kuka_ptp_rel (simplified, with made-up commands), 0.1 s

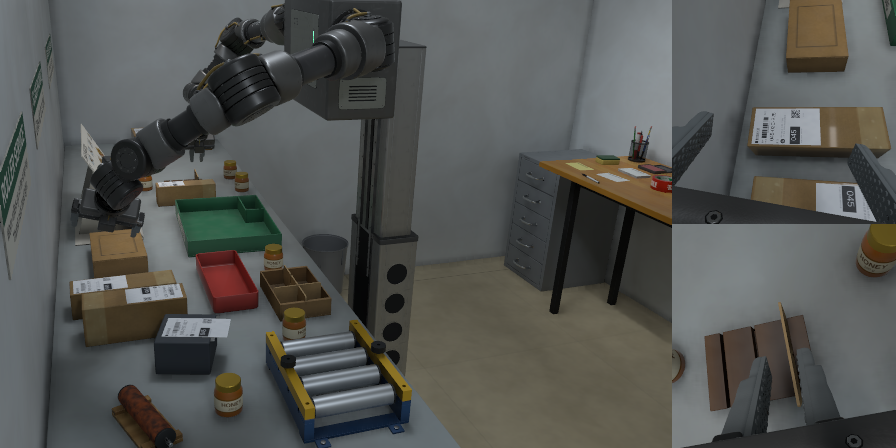R joints 51 77 -103 83 -44 -37 10, 286 -747 924, -2 -57 -82, -100 4 0, 22. L joints 82 36 -121 71 -13 34 -138, 631 195 1043, 12 -74 -66, -96 9 -27, 110. Torso joints 945. Base. Camera 653 1611 1570, -34 -87 -35, -94 35 4

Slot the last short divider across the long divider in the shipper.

R: PTP_REL {A1 -1.44, A2 -1.36, A3 -0.42, A4 -3.36, A5 2.38, A6 1.76, A7 -1.09}
R: GRIP(19.4)
L: PTP_REL {A1 0.00, A2 0.05, A3 0.00, A4 0.04, A5 0.02, A6 0.00, A7 -0.02}
